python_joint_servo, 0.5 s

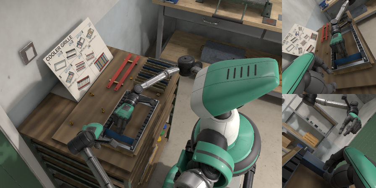R joints 79 38 -80 102 135 -30 -66, 461 104 61, 2 64 -77, 0 77 64, 3, tips 15 37 124, 23 56 126, 6 56 125, -10 42 56, -22 42 51. L joints 125 73 -94 100 128 -78 -40, 471 257 200, 0 -6 -100, -33 94 -6, 12, tips 15 -28 124, 15 -66 126, 7 -44 74, -10 -40 66, -21 -39 60. Torso joints 202. Base. Camera 121 662 1080, 26 -60 -75, -91 -40 1
right.servo_j([1.377, 0.663, -1.393, 1.775, 2.362, -0.519, -1.156])
right.gripper.move(0.003)
right.move_thumb(0.015, 0.037, 0.124)
right.move_index(0.023, 0.056, 0.126)
right.move_middle(0.006, 0.056, 0.125)
right.move_ring(-0.010, 0.042, 0.056)
right.move_little(-0.022, 0.042, 0.051)
left.servo_j([2.186, 1.280, -1.645, 1.747, 2.232, -1.363, -0.707])
left.gripper.move(0.012)
left.move_thumb(0.015, -0.028, 0.124)
left.move_index(0.015, -0.066, 0.126)
left.move_middle(0.007, -0.044, 0.074)
left.move_ring(-0.010, -0.040, 0.066)
left.move_little(-0.021, -0.039, 0.060)
torso.move(0.202)
base.move(0.000, 0.000, 0.000)

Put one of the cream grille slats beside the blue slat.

right.servo_j([1.492, 0.876, -1.404, 1.865, 2.369, -0.686, -1.078])
right.gripper.move(0.007)
right.move_thumb(0.015, 0.036, 0.124)
right.move_index(0.023, 0.059, 0.126)
right.move_middle(0.006, 0.058, 0.125)
right.move_ring(-0.010, 0.040, 0.062)
right.move_little(-0.021, 0.040, 0.058)
left.move_thumb(0.015, -0.027, 0.124)
left.move_index(0.015, -0.066, 0.125)
left.move_ring(-0.010, -0.041, 0.066)
